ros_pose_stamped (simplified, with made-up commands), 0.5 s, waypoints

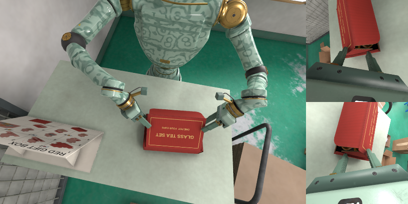R 553 -15 146, 16 61 -78, 69 49 52, 57. L 510 245 146, 36 -51 -78, -81 24 -53, 57. Base. Camera 754 41 771, -43 -7 -90, -22 97 4
right_pose: {position: {x: 0.5530, y: -0.0151, z: 0.1464}, orientation: {x: -0.383, y: -0.862, z: -0.328, w: 0.053}}
right_gripper: {position: 0.0567}
left_pose: {position: {x: 0.5102, y: 0.2448, z: 0.1464}, orientation: {x: -0.520, y: 0.786, z: -0.333, w: 0.010}}
left_gripper: {position: 0.0569}
base: {forward: 0.0000, left: 0.0000, turn_left: 0.000}

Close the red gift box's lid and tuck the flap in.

right_pose: {position: {x: 0.5553, y: -0.0174, z: 0.1437}, orientation: {x: -0.295, y: -0.908, z: -0.296, w: 0.018}}
right_gripper: {position: 0.0564}
left_pose: {position: {x: 0.4998, y: 0.2576, z: 0.1699}, orientation: {x: -0.520, y: 0.786, z: -0.333, w: 0.010}}
left_gripper: {position: 0.0457}
